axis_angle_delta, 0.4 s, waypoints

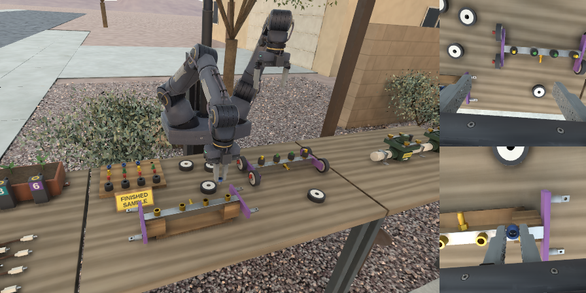R 610 -142 146, -1 0 -100, -2 100 0, 17. L 430 114 408, 0 0 -100, 0 100 0, 110. Base. Camera 1260 -419 641, -82 34 -47, 35 93 6

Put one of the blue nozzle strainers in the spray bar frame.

right position: 3.7 2.0 -0.9; rotation: 0.47 -0.88 -0.01 0.5; gripper: 1.1
left position: 0.0 0.0 0.0
base: 0.0 0.0 0.0
